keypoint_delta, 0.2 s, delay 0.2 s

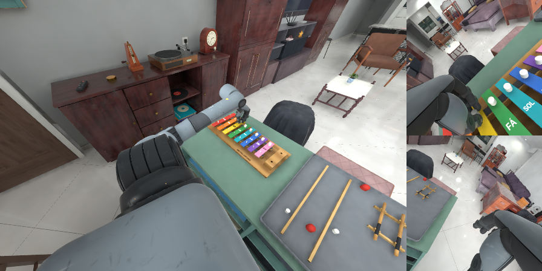R 488 212 -389, 0 100 0, 88 0 47, 96, tips 17 -13 122, 29 106 123, 6 107 125, -18 107 121. L 220 514 618, 0 100 -1, -87 -1 -49, 5, tips 18 -38 122, 25 -59 124, 6 -59 125, -14 -43 56. Base. Head 62 46. Camera 576, 0 72 70, 100 0 0

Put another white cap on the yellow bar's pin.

R500500500t500500500 L500502500504501503496501498t500493498i500504499m500504498r500500500 B500500500
